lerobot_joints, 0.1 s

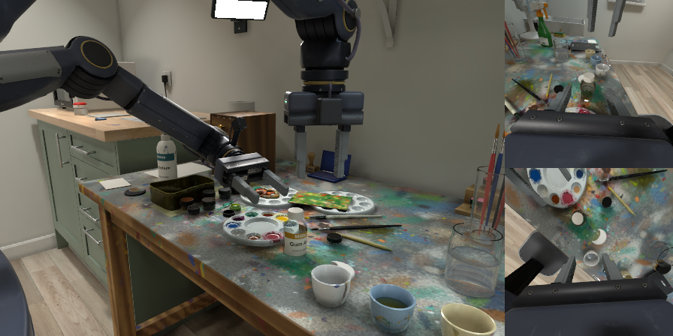R joints -34 56 -37 67 11 67 134, 582 -91 184, 0 0 -100, 79 -62 0, 50. L joints 15 75 12 51 38 76 59, 615 56 102, -8 -95 -31, -100 9 0, 66. Torso joints 506. Camera 139 -419 327, 65 72 -25, 74 -67 -1
{"right_j1.pos": -34.0, "right_j2.pos": 55.8, "right_j3.pos": -36.8, "right_j4.pos": 67.1, "right_j5.pos": 10.9, "right_j6.pos": 67.3, "right_j7.pos": 133.6, "right_grip.pos": 45, "left_j1.pos": 15.5, "left_j2.pos": 75.5, "left_j3.pos": 12.5, "left_j4.pos": 50.6, "left_j5.pos": 38.4, "left_j6.pos": 76.0, "left_j7.pos": 58.8, "left_grip.pos": 60, "t1.pos": 505.6}

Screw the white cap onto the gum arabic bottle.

{"done": true}
